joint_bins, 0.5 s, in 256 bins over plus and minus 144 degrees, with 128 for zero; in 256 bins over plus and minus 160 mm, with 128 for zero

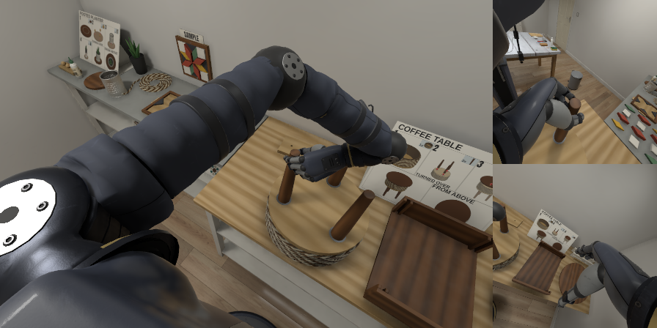R joints 107 72 -67 121 -93 97 -132, 442 -304 1451, 0 0 -100, 100 0 0, 96, tips 15 -12 123, 21 106 124, 4 106 125, -13 107 122, -28 104 102. L joints 92 0 -131 63 106 -115 -124, 514 194 1159, 23 75 -62, 96 -29 -1, 10, tips 15 -28 124, 15 -63 126, 6 -43 74, -10 -40 66, -21 -39 60. Torso joints 938. Base. Head 37 52. Camera 110 45 1643, 49 37 -78, 60 -80 0

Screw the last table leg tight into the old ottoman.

128 128 128 128 128 128 128 255 128 128 128 128 128 128 128 128 128 128 128 128 128 128 128 129 129 128 132 126 129 127 0 129 116 125 130 142 123 128 128 127 128 128 127 128 128 127 128 128 128 128 128 128
